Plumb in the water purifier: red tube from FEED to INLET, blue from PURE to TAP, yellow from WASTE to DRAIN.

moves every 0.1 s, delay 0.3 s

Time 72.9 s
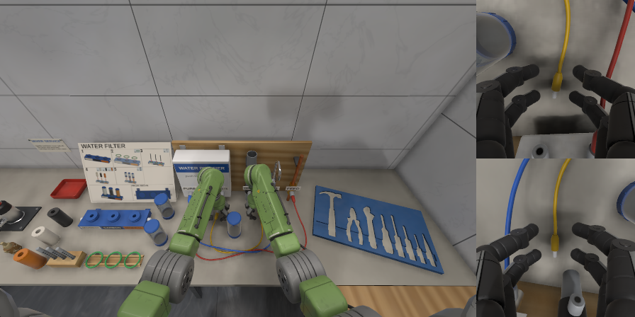C545 R522696358514599501402514488039t518473647i518527647m482527647r482473647e535637282 L473699357499600500400499508038t519527646i518473647m482472646r482526646e457633281

hold
Lr500501500
L499501499
hold
R500501499 L499502499
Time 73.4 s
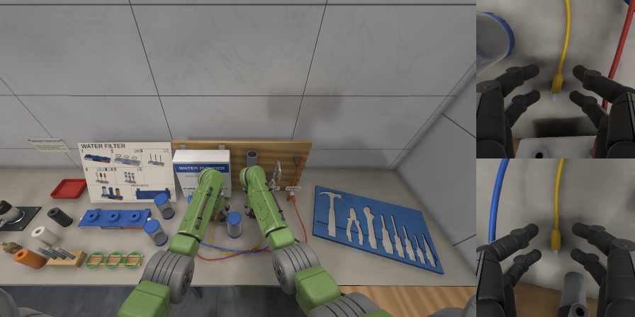C545 R522700361517598502402517487039t518473647i518527647m482527647r482473647e533636286 L474700356499600500400499508038t519527646i518473647m482472646r482527647e457634281

R500507499500501499500 L499508499
R501513499500503498500 L498514500
R501515500500504497500 L498518499
R501513501501504498500 L498518499499499498500
R501510500 L498516498499499498500
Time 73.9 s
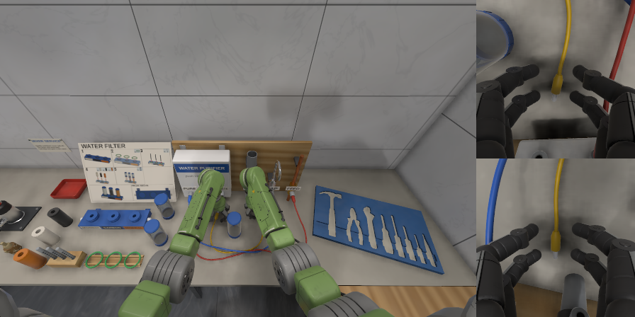C545 R522703361518598502402519489039t518473647i518527647m482527647r482473647e533636286 L473703357499600501400499508038t519527646i518473647m482472646r482527647e457634281

R501507500 L498512498
L499509498r500499499
R501503499500500499500
R501503499 L499502500
Rm500501501 Lr500499500
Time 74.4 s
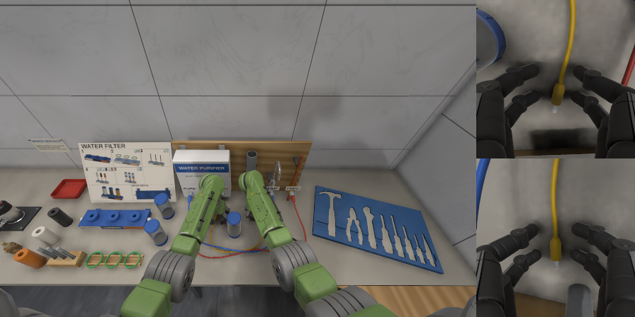C545 R523707362520598502402520493038t518473647i518526646m482526646r482473647e532636288 L473708357499600501400499507038t519527646i518473647m482472646r482528647e457635282

R501503499500500500500t500503500i500499501m500499501r500503500 Lt500498500i500502500m500502500r500498500
R500504499499500503500t500505500i500496501m500496501r500506500 Lt500495500i500505500m500505500r500496500
R500504499499500506500t500505500
R500504499499500508500t500505500i500496501m500496501r500506500 L499502500t500496500i500505500m500504500r500496500
R501504499499500509500t500505500i500496501m500496501r500506500 Lt500496500i500504500m500504500r500496500
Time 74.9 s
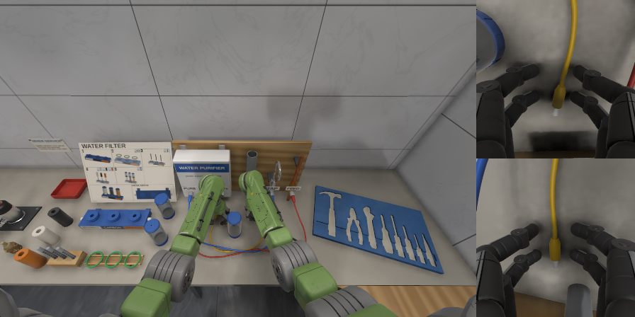C545 R523707362518598502402518493033t518475647i518524646m482524646r482475647e533636288 L474708357500600501400500507035t519525646i518474646m482474646r482526646e457635282

R500503498500500507500t500505500i500496501m500496501r500506500 Lt500496500i500504500m500504500
R500503498500500504500t500505500i500495500m500495500r500506500 Lt500496500i500504500m500504500r500496500
Rt500505500i500495500m500495500r500506500 Lt500496500i500504500m500504500r500496500
Rt500505500i500495500m500495500r500506500 Lt500496500i500504500m500504500
R501502498500500500500t500505500i500495500m500495500r500506500 Lt500496500i500504500m500504500r500496500
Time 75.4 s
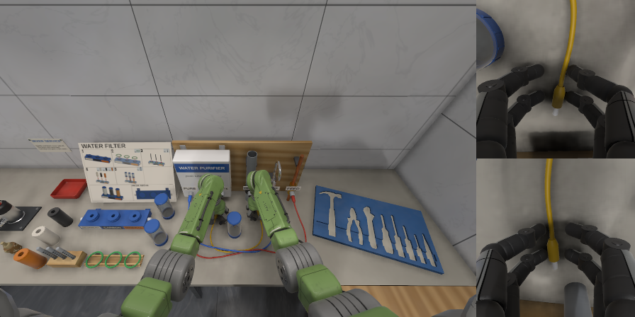C545 R522708362506600501400506493020t518482647i518518647m482518647r482483647e536637287 L473708357500600500400500507024t519520646i518479646m482479646r482521646e457635282

R502502498t500505500i500495500m500500501r500501499 Lt500496500i500504500m500504500
Rt500505500i500495500m500501500 Lt500496500i500504500m500504500r500496500
Rt500505500i500495500 Lt500496500i500504500m500504500r500496500
Rt500506500i500495500 Lt500495500i500504500m500504500
Rt500506499i500494500 Lt500495500i500504500m500499500r500501500
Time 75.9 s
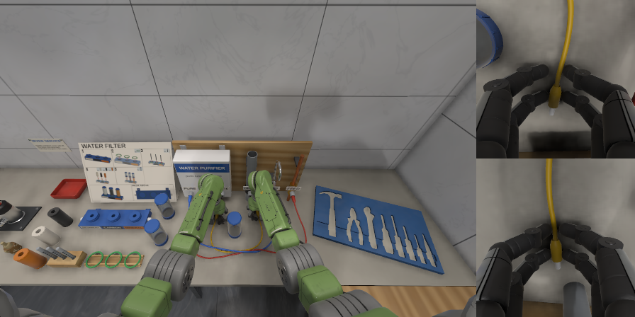C545 R522708362505600501400505493006t518490647i518511647m482515647r482487647e536638286 L473708357500600500400500507014t519515646i518485646m482485646r482515646e457635282

Rt500503499i500496500m500499500 Lt500495500i500504500
Rt500521488i500472484m500472486r500527486 Lt500495500i500504500
Rt500537473i500452460m500451464r500547464 Lt500495500i500505500
Rt500547457i500444436m500444442r500555442 Lt500494499
Rt500546458r500554444 Lt500493499i500506499
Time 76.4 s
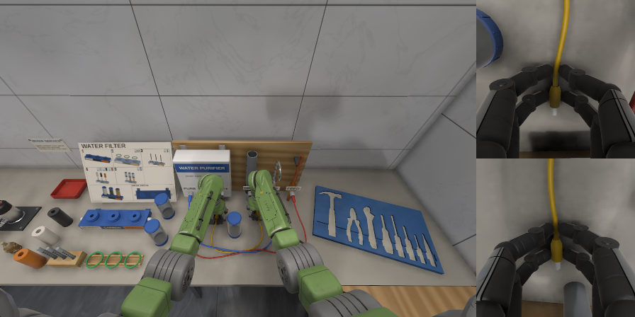C545 R522708362505600501400505493003t518491648i518510648m482516647r482487646e536637286 L473708357500600500400500507004t519510647i518489647m482485647r482515646e457635282

Rm500445444 Lt500488494i500515493m500513495r500487495
Ri500444438 Lt500470481i500540472m500539476r500462477
Rt500545460i500444439 Lt500457464i500554446m500553453r500448454
Lt499454458i500556437m500554445r500446445
Rt500545461 Lm500553446r500447446
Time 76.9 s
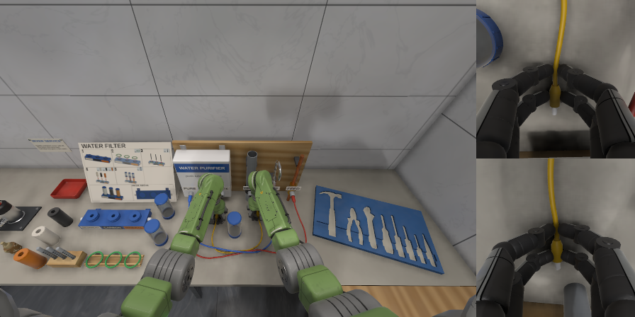C545 R522708362505600501400505493001t519493646i518510646m482513645r482491645e536637286 L473708357500600500400500507002t519509647i518490647m482488645r482512645e457635282

hold
Lt499455460
Li500556439m500552447
R501498498 L500497497
R501490498499500501500 L500488496500499499500
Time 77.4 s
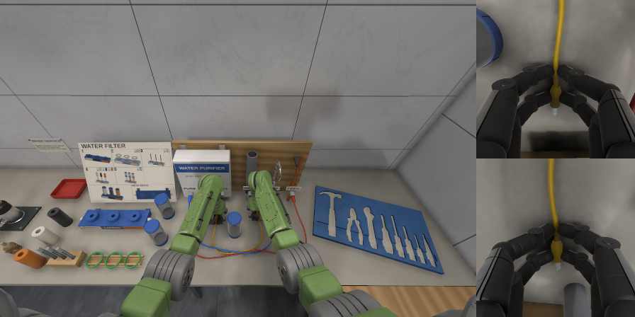C545 R522708362505600501400505493001t519493646i518510646m482513645r482491645e536637286 L473708357500600500400500507001t519509646i518491646m482489644r482511645e457635282

R500480496499501502500 L500476495500498497500
R499472492500503504500 L500465491500497495500
R499469487499504505500 L499460487500496494500e494499488
R499468485499504506500e503499497 L500459486500496495500e495497488
R496471487499504506500 L503465489500498497500
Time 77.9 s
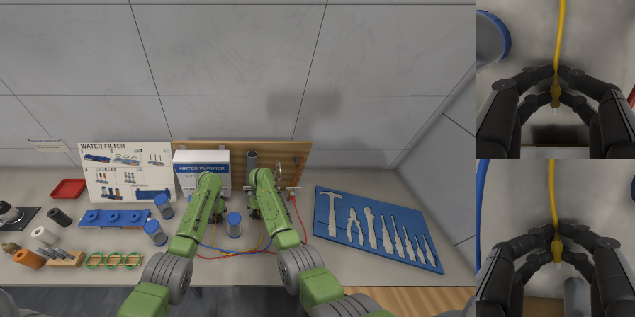C545 R522703360503600500400503494001t519493646i518510646m482513645r482491645e537637284 L473702355503600500400503505001t519509646i518491646m482489644r482511645e456635279

R491479492499503505500 L507474496
R486487499499502504500 L511486504
R482493506499502503500 L514497514
R482498510 L512507517
R487499512 L507511514
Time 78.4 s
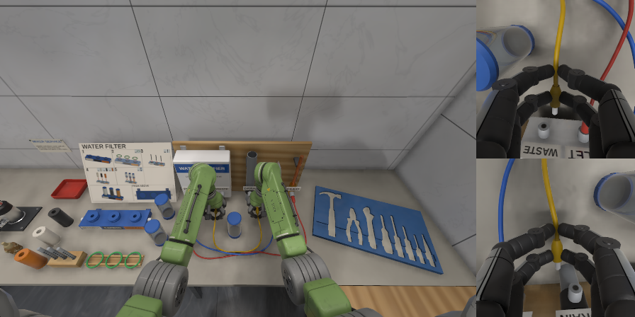C545 R519691356494600499400494500001t519493646i518510646m482513645r482491645e539639281 L475686352509600501400509501001t519509646i518491646m482489644r482511645e455633275

R494499510 L503511508
hold
hold
R500499498
Li500555440
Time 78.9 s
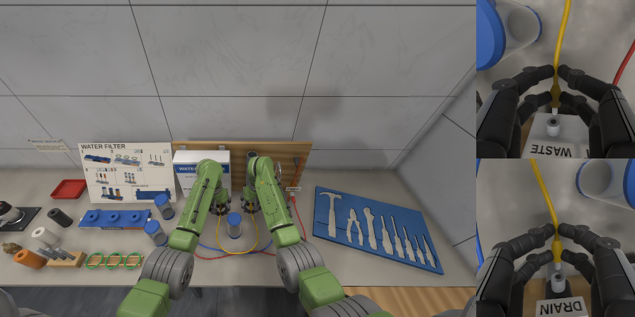C545 R513690360492600498400492502001t519493646i518510646m482513645r482491645e536635285 L479690358509600500400509501001t519509646i518491646m482489644r482511645e457631281

hold
hold
hold
hold
L501499503
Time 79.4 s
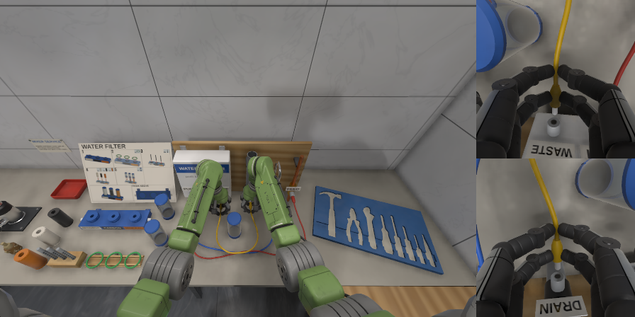C545 R512690360492600499400492502001t519493646i518510646m482513645r482491645e536635286 L479690358509600501400509501001t519509646i518491646m482489644r482511645e457631282

L501498507500499500500
L501498508
L500499508
R500499499 L500500507
L500499506
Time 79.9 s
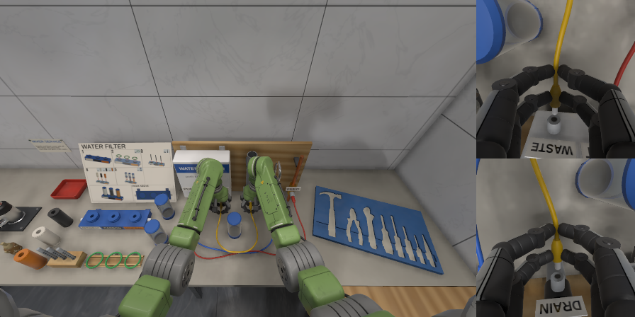C545 R512690360492600499400492502001t519493645i518510646m482513645r482491645e536635286 L480690360509600501400509501001t519509646i518491646m482489644r482511645e458631284

L500499503
hold
hold
hold
L500499504
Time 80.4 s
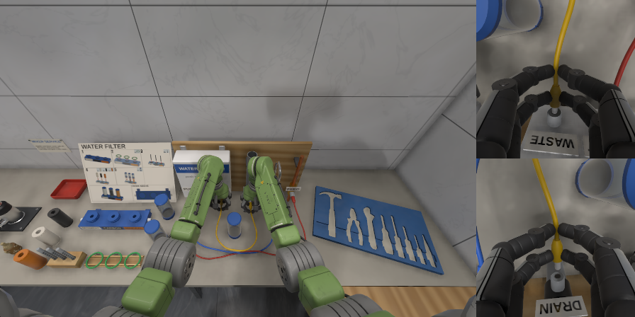C545 R512690360492600499400492502001t519493645i518510646m482513645r482491645e536635286 L480690363509600501400509501001t519509646i518491646m482489644r482511645e458629287

L500499508
L500498513
L500498516
L500499517
L500498519m500552448r500447447
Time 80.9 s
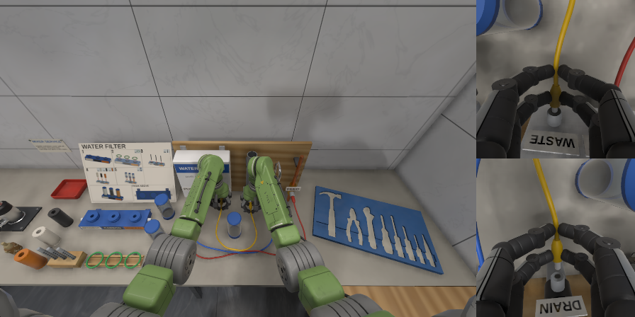C545 R512690361492600499400492502001t519493645i518510646m482513645r482491645e536635287 L480690365509600500400509501001t519509646i518491646m482489644r482511645e458629289

L500498519
L500499516
L500500506
L500500501
L500500496
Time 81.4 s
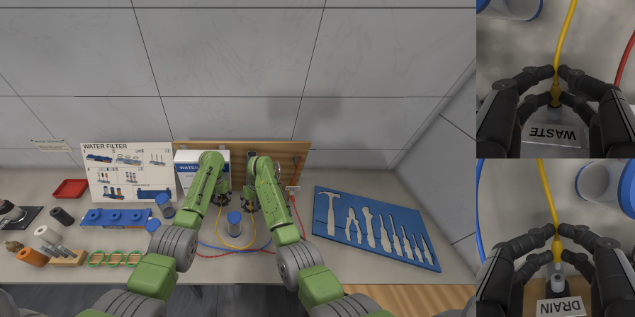C545 R512689362492600499400492501001t519493645i518510646m482513645r482491645e536635289 L480690370509600499400509501001t519509646i518491646m482490644r482511644e459626296

L500500493
L500500493
hold
hold
hold
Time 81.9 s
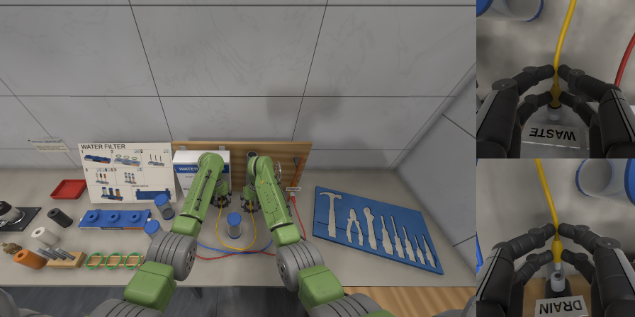C545 R512690360492600498400492502001t519493645i518510646m482513645r482491645e536635286 L480690366509600501400509500001t519509646i518491646m482490644r482511644e458627289

hold
hold
hold
hold
hold
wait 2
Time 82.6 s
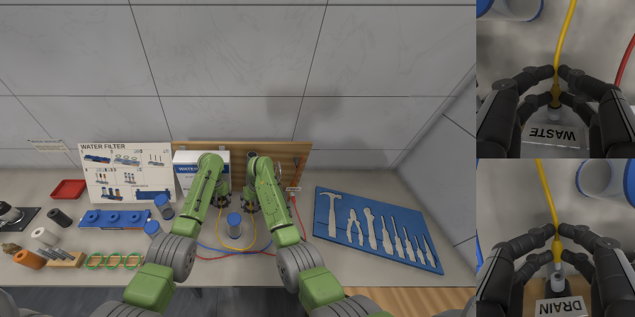C545 R512690359492600499400492502001t519493645i518510646m482513645r482491645e536635285 L480690366509600501400509500001t519509646i518491646m482490644r482511644e458628288

hold
Lt499454462i500555442m500551451r500448449
Lm500550450
Lt499454461i500555440m500551449r500448448
hold
R500499500 L499503495t500459468i500551450m500547458r500452457
R501499504 L499503497t500481488i500529481m500526485r500474484
R501499506 Lt500509499i500494498m500493500r500506500
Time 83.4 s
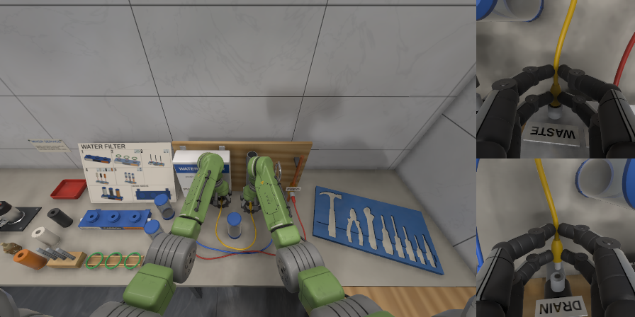C545 R512690360492600499400492502000t519493645i518510646m482513645r482491645e536635285 L480689366509600502400509500001t519509646i518491646m482491644r482510644e458628288

R500499507 Lt500518501i500482501m500482503r500517503
R500499507 Lt499520501i500478501m500479503r500520503
R500499507 Lt500514501i500482502m500481503r500519503
R500499505500500501500 Lt500504500i500493501m500494501r500507501
Lt500499500r500500501
